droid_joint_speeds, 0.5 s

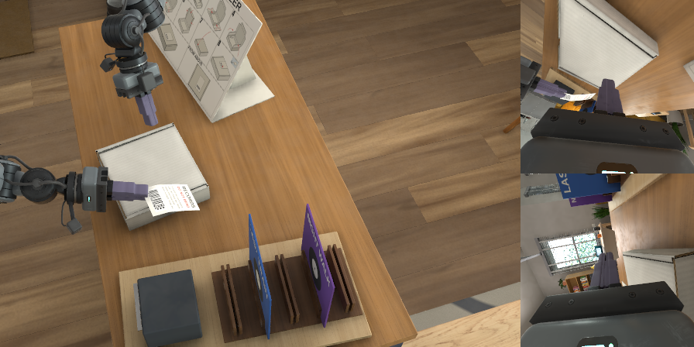R joints 35 54 -117 88 60 4 -32, 422 -236 124, 82 54 -20, -14 -15 -98, 0. L joints 17 19 -69 110 -19 -74 79, 330 -71 144, 39 -27 -88, 28 95 -17, 0. Torso joints 630. Base. Camera 995 -760 1181, -29 52 -80, 87 49 1

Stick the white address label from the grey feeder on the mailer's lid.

[-0.35, -0.16, -0.03, 0.22, 0.28, -0.07, -0.47, 1.00, 0.01, 0.00, -0.01, -0.01, 0.01, 0.00, 0.00, 1.00, 0.001, 0.000, 0.000, 0.000]
